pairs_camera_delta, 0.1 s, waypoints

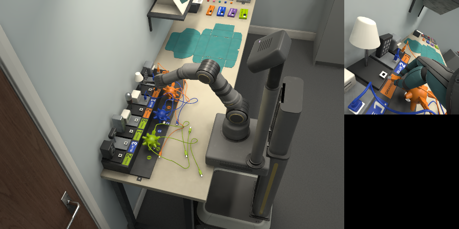R -87 -151 1925, -26 54 80, 28 -75 60, 1, tips 12 29 105, 13 48 106, 5 38 53. Base. Camera 1491, -7 -64 -77

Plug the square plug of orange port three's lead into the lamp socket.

position x=-1 y=+3 z=+6 rotation rx=-0.1 ry=+0.2 rz=+0.2 grip=-1 thumb thumb_x=+2 thumb_y=+12 thumb_z=-4 index index_x=+2 index_y=-12 index_z=-4 middle middle_x=+0 middle_y=+0 middle_z=+0 | base forward=+1 left=+0 turn_left=+0.0
